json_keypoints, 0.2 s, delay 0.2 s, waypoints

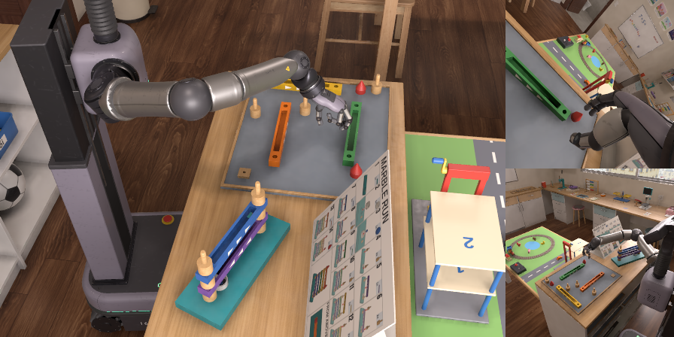R 619 -148 966, 0 0 -100, 96 -27 0, 43, tips 13 11 105, 20 67 106, 5 67 105, -9 34 56. Base. Camera 436 -1287 1961, -2 70 -71, 100 -1 -3
{"arm": {"points": [620.0, -148.3, 1086.0, 588.9, -139.7, 966.1, 649.9, -156.9, 965.9], "thumb": [12.9, 11.3, 104.7], "index": [20.0, 67.1, 105.5], "middle": [5.0, 67.2, 104.8], "ring": [-8.6, 34.0, 55.7]}, "base": [0.0, 0.0, 0.000]}

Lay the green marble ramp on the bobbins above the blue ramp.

{"arm": {"points": [688.9, -62.4, 1051.9, 658.8, -53.2, 931.8, 719.9, -70.9, 932.0], "thumb": [13.5, 11.0, 104.3], "index": [19.5, 68.0, 105.3], "middle": [4.9, 67.2, 104.8], "ring": [-8.6, 33.5, 55.5]}, "base": [-0.1, 0.1, 0.000]}
